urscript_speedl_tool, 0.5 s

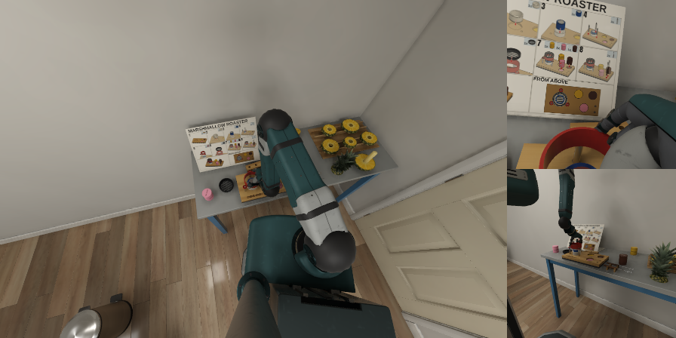R -9 893 430, -48 87 10, 19 -1 98, 61, tips 15 -5 124, 15 97 125, 6 45 63. Base. Camera 1871, 0 87 49, 100 0 0

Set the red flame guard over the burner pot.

speedl(in_tool([-0.002, 0.001, 0.003, 0.00, 0.00, 0.00]), a=5)
rq_move(67)
set_thumb([0.002, -0.058, -0.007])
set_index([-0.002, 0.058, -0.006])
set_middle([0.000, -0.002, 0.006])
set_base([0.000, 0.000, 0.000])
